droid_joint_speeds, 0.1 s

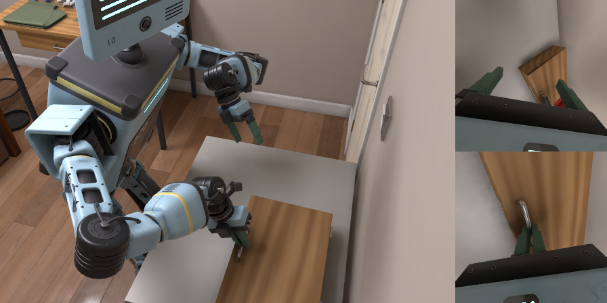R joints 123 55 -117 127 56 -65 -8, 478 -238 132, 45 1 -89, 89 0 45, 8. L joints 90 26 -62 135 53 -106 146, 413 52 243, 49 -23 -84, 68 -51 53, 110. Torso joints 439. Base. Camera 642 -878 1096, -22 69 -69, 96 29 -2

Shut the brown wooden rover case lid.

[-0.03, 0.01, -0.01, 0.05, -0.12, -0.01, 0.10, 0.95, 0.00, 0.00, 0.00, 0.02, 0.01, -0.01, 0.01, 0.00, 0.000, 0.000, 0.000, 0.00]
